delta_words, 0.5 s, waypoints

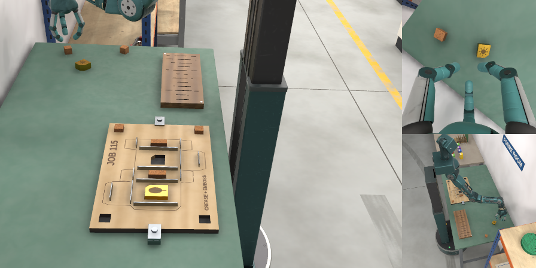R -422 731 1545, 1 100 0, 43 -1 -90, 41, tips 0 -29 153, 25 14 153, -25 14 153. Base. Camera 853, 4 59 81, 100 -6 0

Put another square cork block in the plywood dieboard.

R left 28 up 5 away 99 cw 1 open 1t500500500i500500500m499500500 B500500500
